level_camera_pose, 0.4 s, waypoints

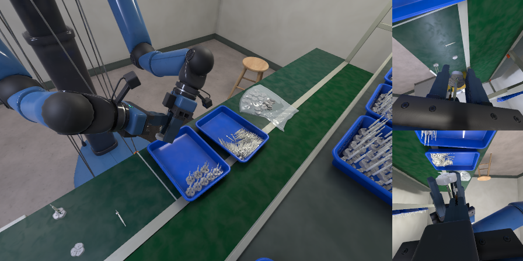R -60 365 356, 62 56 55, -74 18 65, 3. L -44 411 336, -35 76 -55, 37 -42 -83, 32. Camera 678, 7 75 66, 100 -10 0
R485591339562556555426518565003 L489603334465576445537458417032

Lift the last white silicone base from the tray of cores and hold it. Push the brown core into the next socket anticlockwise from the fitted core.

R485592338562556555426518565000 L489603334465576445537458417026
